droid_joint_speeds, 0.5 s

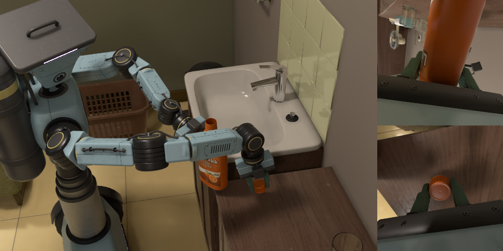R joints -65 136 47 58 -66 71 -78, 581 -468 49, 16 -6 -99, 98 -12 17, 40. L joints 104 -22 -105 63 34 -17 81, 462 -375 169, 43 -87 -26, 90 44 0, 63. Torso joints 110. Camera 105 -1406 1141, 21 76 -62, 95 -31 -6

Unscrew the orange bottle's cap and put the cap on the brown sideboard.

[-0.05, 0.06, -0.18, -0.02, 0.13, -0.17, -0.02, 0.72, 0.00, 0.00, 0.00, 0.00, 0.00, 0.00, 0.00, 0.48, -0.001]
